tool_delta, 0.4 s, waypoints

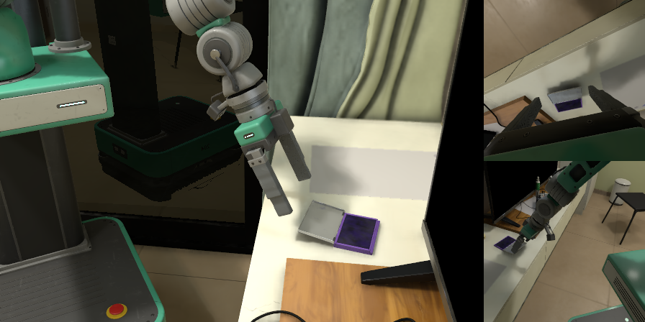R 82 435 718, 42 89 -17, 36 0 93, 110. Camera 500, -1 47 88, 100 1 0

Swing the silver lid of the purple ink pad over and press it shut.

R495500544499476500500
